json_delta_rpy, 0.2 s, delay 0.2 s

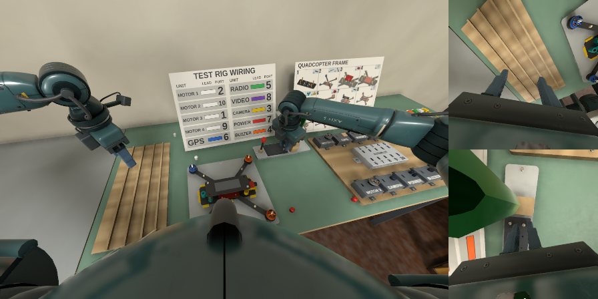R 524 -244 43, 13 -22 -97, -86 -50 0, 17. L 377 286 149, 1 0 -100, -59 -81 -1, 62. Base. Head 0 48. Camera 108 0 479, 67 0 -74, 0 -100 0

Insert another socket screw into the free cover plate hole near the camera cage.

{"right": {"position": {"x": 0.0, "y": -1.1, "z": -8.1}}}
